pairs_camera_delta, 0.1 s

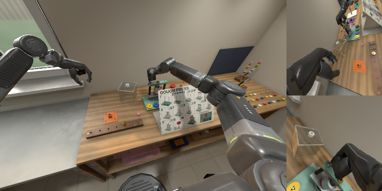R 52 -119 750, -11 63 77, -57 -68 47, 0, tips 21 44 80, 17 47 124, 6 44 74, -10 40 67, -22 39 60. L -323 -78 528, 0 74 68, -64 52 -57, 27, tips 15 -26 125, 24 -68 125, 6 -68 125, -10 -40 66, -21 -39 59. Base. Head -15 42. Camera 634, 0 -74 -68

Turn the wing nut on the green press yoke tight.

R: position x=+18 y=+4 z=-2 rotation rx=+0.0 ry=+0.2 rz=+0.1 thumb thumb_x=+0 thumb_y=+0 thumb_z=+0 index index_x=-1 index_y=+2 index_z=+0 middle middle_x=+0 middle_y=+0 middle_z=+0 ring ring_x=+0 ring_y=+0 ring_z=+0 little little_x=+0 little_y=+0 little_z=+0 | L: position x=+1 y=+0 z=+0 rotation rx=-0.1 ry=-0.1 rz=+0.1 grip=-1 thumb thumb_x=+0 thumb_y=+0 thumb_z=+0 index index_x=+0 index_y=+0 index_z=+0 middle middle_x=+0 middle_y=+0 middle_z=+0 ring ring_x=+0 ring_y=+0 ring_z=+0 little little_x=+0 little_y=+0 little_z=-1 | base forward=+0 left=+0 turn_left=+0.0
